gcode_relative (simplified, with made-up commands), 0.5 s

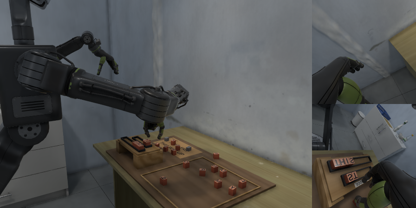R 477 -76 111, 6 11 -99, -61 79 5, 20, tips 15 22 124, 15 72 125, 6 44 74, -10 40 66, -21 39 60. L 462 419 354, -1 0 -100, -100 -9 1, 96, tips 15 12 123, 21 -106 124, 4 -106 125, -13 -107 122, -28 -104 102. Base. Camera -33 -952 462, 50 84 -20, 86 -52 -1

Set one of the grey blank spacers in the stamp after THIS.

T1 G91 G1 X67.5 Y-9.0 Z-20.1 A-1.3 B2.3 C-42.8 S20.5
